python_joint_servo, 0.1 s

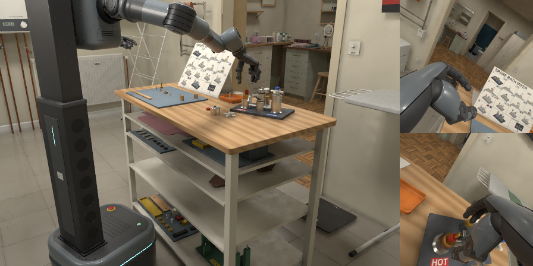R joints -7 82 -15 107 44 -47 55, 525 -512 998, -1 0 -100, 93 -37 0, 65, tips 17 5 123, 27 87 125, 6 87 125, -13 40 65. L joints 1 72 -3 96 131 -36 11, 587 358 1108, 19 -91 -38, -98 -21 0, 19, tips 17 -22 124, 26 -71 125, 6 -44 75, -13 -40 67. Torso joints 780. Base. Camera -809 -1313 1288, 73 60 -34, 63 -78 -1
right.servo_j([-0.118, 1.431, -0.257, 1.859, 0.775, -0.817, 0.968])
right.gripper.move(0.065)
right.move_thumb(0.017, 0.005, 0.123)
right.move_index(0.027, 0.087, 0.125)
right.move_middle(0.006, 0.087, 0.125)
right.move_ring(-0.013, 0.040, 0.065)
left.servo_j([0.011, 1.250, -0.048, 1.669, 2.294, -0.636, 0.193])
left.gripper.move(0.019)
left.move_thumb(0.017, -0.022, 0.124)
left.move_index(0.026, -0.071, 0.125)
left.move_middle(0.006, -0.044, 0.075)
left.move_ring(-0.013, -0.040, 0.067)
torso.move(0.780)
base.move(0.000, 0.000, 0.000)

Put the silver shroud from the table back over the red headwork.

right.servo_j([-0.236, 1.530, -0.160, 1.925, 0.869, -0.746, 0.907])
right.gripper.move(0.066)
right.move_thumb(0.017, 0.006, 0.124)
right.move_index(0.028, 0.088, 0.125)
right.move_ring(-0.013, 0.040, 0.066)
left.servo_j([0.009, 1.257, -0.045, 1.675, 2.295, -0.633, 0.200])
left.move_thumb(0.017, -0.021, 0.123)
left.move_index(0.026, -0.072, 0.125)
left.move_ring(-0.013, -0.040, 0.066)
torso.move(0.777)
